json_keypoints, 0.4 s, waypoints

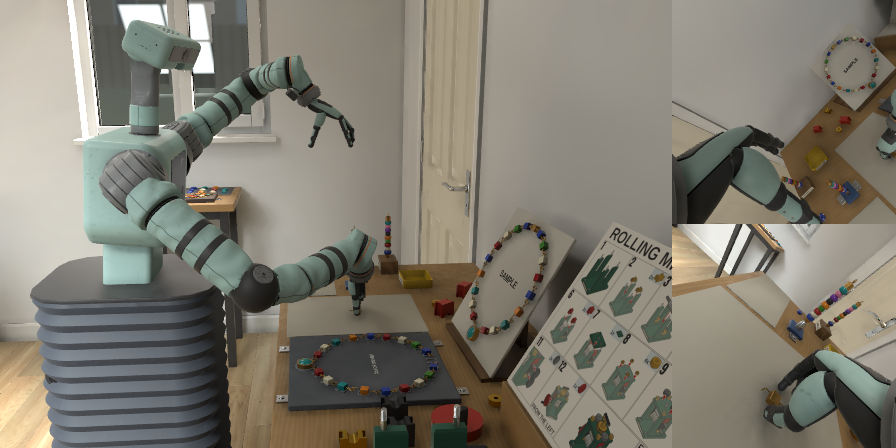R 504 -38 16, 0 0 -100, 23 97 0, 13, tips 13 21 104, 13 57 105, 5 37 62. L 457 135 392, 0 0 -100, -100 0 0, 81, tips 13 10 103, 18 -89 104, 3 -90 105. Base. Camera 352 -1386 567, 7 97 -24, 100 -8 -1
{"right": {"points": [504.2, -38.4, 136.2, 500.3, -54.4, 16.2, 507.8, -22.4, 16.2], "thumb": [12.5, 21.4, 104.1], "index": [12.7, 57.4, 105.2], "middle": [5.1, 36.5, 62.4]}, "left": {"points": [457.7, 135.2, 511.7, 407.0, 135.0, 391.8, 507.6, 135.1, 391.6], "thumb": [12.7, 10.3, 103.3], "index": [17.8, -89.0, 104.3], "middle": [3.4, -89.5, 105.2]}, "base": [0.0, 0.0, 0.000]}

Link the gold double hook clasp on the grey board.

{"right": {"points": [504.3, -38.6, 133.3, 501.1, -51.8, 13.4, 507.3, -25.5, 13.3], "thumb": [12.5, 25.5, 104.1], "index": [12.7, 52.4, 105.2], "middle": [4.7, 36.7, 62.2]}, "left": {"points": [457.5, 135.3, 511.7, 407.0, 135.2, 391.8, 507.6, 135.4, 391.6]}, "base": [0.9, -0.3, 0.001]}
